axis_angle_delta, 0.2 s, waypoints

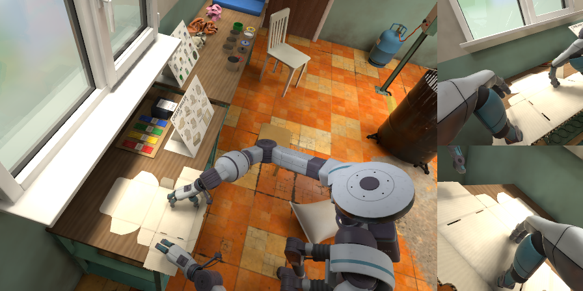R 817 -3 25, -2 -1 -100, 96 28 -2, 93, tips 21 1 154, 30 114 155, 6 115 154. L 776 252 84, 37 -33 -87, -90 11 -43, 93, tips 21 -1 153, 30 -114 155, 5 -114 155. Base. Camera 629 639 1328, 8 -64 -77, -95 -27 13

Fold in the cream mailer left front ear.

right position: 0.0 0.0 -1.0; rotation: 0.65 -0.76 0.05 0.3; gripper: 9.3; thumb: 0.0 0.0 0.0; index: 0.0 0.0 0.0; middle: 0.0 0.0 0.0
left position: -3.9 1.9 -2.2; rotation: -0.44 -0.52 0.73 6.9; gripper: 9.3; thumb: 0.0 0.0 0.0; index: 0.0 0.0 0.0; middle: 0.0 0.0 0.0
base: 0.0 0.0 0.0
